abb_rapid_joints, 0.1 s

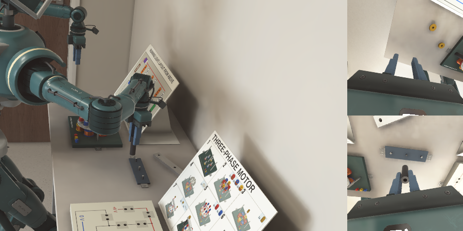R joints 86 81 -86 124 90 -90 44, 347 -338 126, -1 0 -100, 0 -100 0, 18. L joints 114 65 -112 104 99 -88 24, 439 340 178, 0 0 -100, -21 -98 0, 37. Torso joints 345. Base. Camera -470 -1583 896, 56 72 -41, 82 -56 13
T_ROB_R: MoveAbsJ [85.7,80.6,-86.5,124.5,89.6,-90.3,43.6], vmax, fine, tool0;
T_ROB_R: g_MoveTo 17.9;
T_ROB_L: MoveAbsJ [114.1,65.4,-111.7,104.1,99.5,-88.0,24.5], vmax, fine, tool0;
T_ROB_L: g_MoveTo 36.6;
Set_torso [344.8];
Set_base [0.0,0.0,0.0];

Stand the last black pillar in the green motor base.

T_ROB_R: MoveAbsJ [89.4,74.0,-87.1,128.4,92.0,-92.3,54.1], vmax, fine, tool0;
T_ROB_R: g_MoveTo 0.0;
T_ROB_L: MoveAbsJ [113.9,65.4,-111.5,104.0,99.4,-88.1,24.4], vmax, fine, tool0;
Set_base [-0.1,0.1,0.0];
